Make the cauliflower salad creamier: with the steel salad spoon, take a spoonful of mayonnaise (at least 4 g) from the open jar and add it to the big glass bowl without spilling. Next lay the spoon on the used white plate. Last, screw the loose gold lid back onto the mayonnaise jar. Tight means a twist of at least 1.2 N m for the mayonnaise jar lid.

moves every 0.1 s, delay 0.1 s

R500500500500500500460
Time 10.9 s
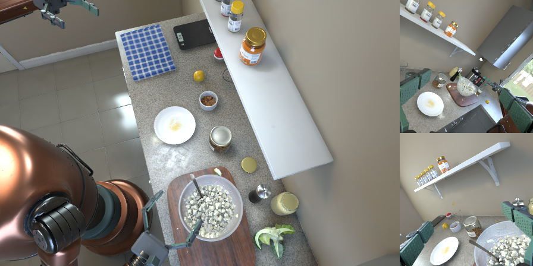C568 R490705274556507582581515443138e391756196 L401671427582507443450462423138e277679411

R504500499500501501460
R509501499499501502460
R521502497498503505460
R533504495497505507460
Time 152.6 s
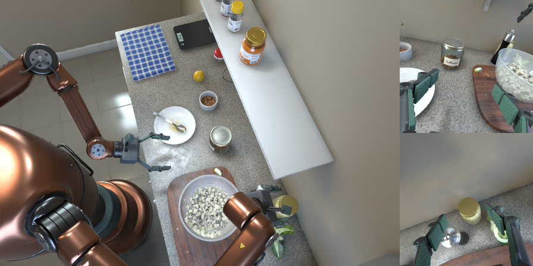C568 R573722276563577513520500402086e483694199 L471750330591541507508500400114e367683391

hold
hold
hold
hold
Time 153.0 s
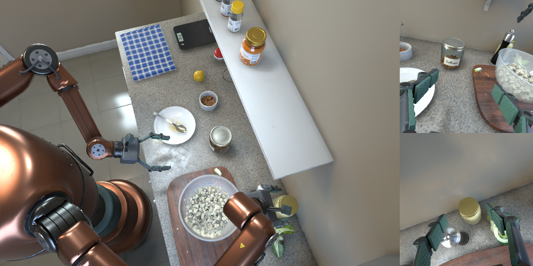C568 R573722276563577513520500402086e483694199 L471750330591541507508500400114e367683391

hold
hold
hold
hold
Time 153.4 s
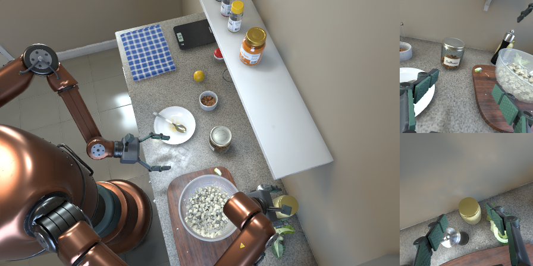C568 R573722276563577513520500402086e483694199 L471750330591541507508500400114e367683391

hold
hold
hold
hold
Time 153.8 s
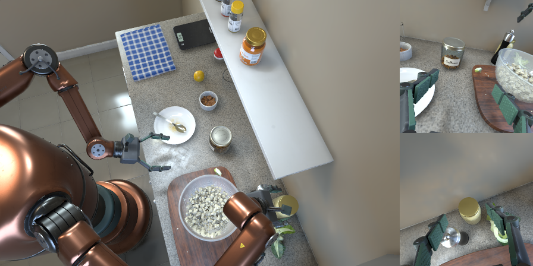C568 R573722276563577513520500402086e483694199 L471750330591541507508500400114e367683391

hold
hold
hold
hold
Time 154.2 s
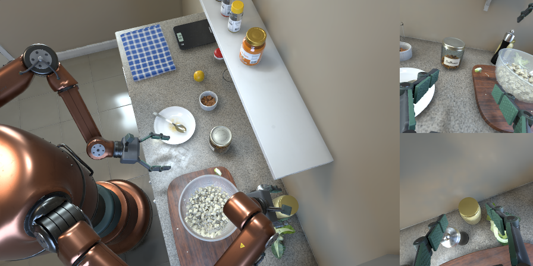C568 R573722276563577513520500402086e483694199 L471750330591541507508500400114e367683391

hold
hold
hold
hold
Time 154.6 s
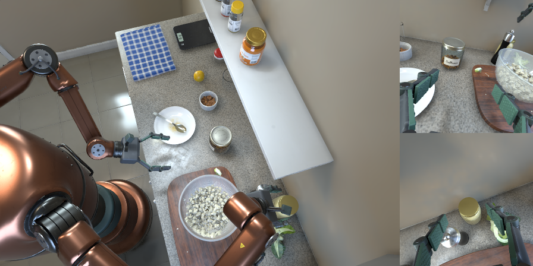C568 R573722276563577513520500402086e483694199 L471750330591541507508500400114e367683391

hold
hold
hold
hold
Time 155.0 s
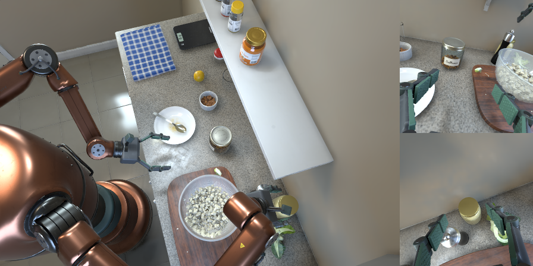C568 R573722276563577513520500402086e483694199 L471750330591541507508500400114e367683391

hold
hold
hold
hold
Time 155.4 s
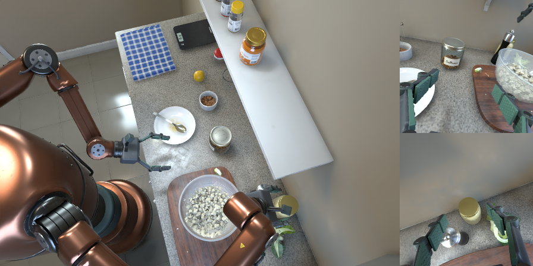C568 R573722276563577513520500402086e483694199 L471750330591541507508500400114e367683391

done
